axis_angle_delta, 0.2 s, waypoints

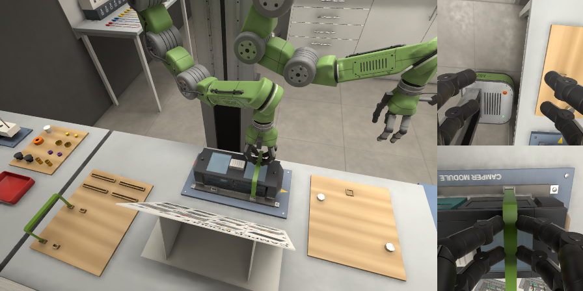R 310 218 139, 0 1 -100, 0 100 1, 8, tips 19 -12 146, 18 13 146, -18 12 146, -18 -12 146. L 150 590 199, 0 0 -100, 100 5 0, 69, tips 18 43 147, 18 -42 146, -18 -42 147, -18 42 146. Base. Camera 825 262 776, -63 -23 -74, -27 96 -6

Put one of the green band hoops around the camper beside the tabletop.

right position: -0.1 0.0 -0.3; rotation: 0.26 -0.58 0.77 0.2; gripper: 0.0; thumb: 0.0 1.3 -0.6; index: 0.0 -2.0 -0.9; middle: 0.0 -1.9 -0.9; ring: 0.0 1.9 -0.9
left position: 0.0 0.0 0.0; gripper: 6.9; thumb: 0.0 0.0 0.0; index: 0.0 0.0 0.0; middle: 0.0 0.0 0.0; ring: 0.0 0.0 0.0
base: 0.0 0.0 0.0
